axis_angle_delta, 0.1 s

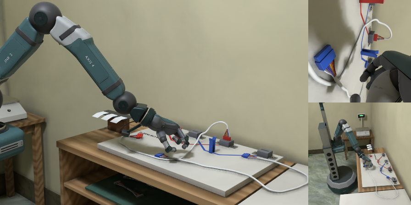R 324 -591 59, -24 -73 -64, 95 -31 0, 17, tips 17 25 106, 17 69 107, 6 43 74. Base. Camera -754 -1106 505, 84 48 -24, 50 -86 2

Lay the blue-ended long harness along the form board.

position: -0.1 -0.7 0.2; rotation: -0.12 -0.08 -0.99 0.4; gripper: 1.5; thumb: 0.0 0.1 0.0; index: 0.0 -0.1 0.0; middle: 0.1 0.0 0.0
base: 0.0 0.0 0.0
